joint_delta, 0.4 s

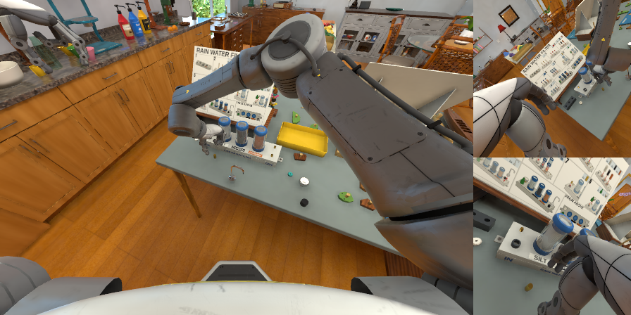R joints 108 7 -109 70 -95 79 -55, 608 103 96, 0 -1 -100, 76 -65 1, 62, tips 12 12 134, 26 90 136, 7 90 136, -11 43 71. L joints 112 97 -91 96 127 -70 -23, 586 452 432, 0 0 -100, -71 70 0, 62, tips 12 -12 134, 26 -90 135, 6 -90 135, -11 -43 71. Torso joints 720. Base. Head 0 50. Camera 133 5 593, 64 0 -77, 0 -100 0

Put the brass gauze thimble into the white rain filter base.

R490492495493490490501501t500500500i500500500m500500500r500500500 L500500500500500500500501t500500500i500500500m500500500r500500500 B500500500
